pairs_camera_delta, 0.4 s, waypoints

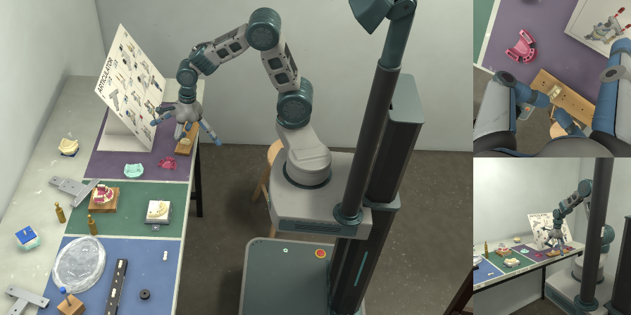R -180 -74 1739, -10 74 66, 32 -60 73, 18, tips 0 -18 127, 124 0 138, 0 18 128, -124 0 138. Base. Camera 1221, 2 -71 -70

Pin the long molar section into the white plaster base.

position x=+0 y=+29 z=+31 rotation rx=-0.4 ry=+0.5 rz=-0.3 grip=+1 thumb thumb_x=+0 thumb_y=+0 thumb_z=+0 index index_x=+0 index_y=+0 index_z=+0 middle middle_x=+0 middle_y=+0 middle_z=+0 ring ring_x=+1 ring_y=+0 ring_z=+0 | base forward=+0 left=+0 turn_left=+0.0
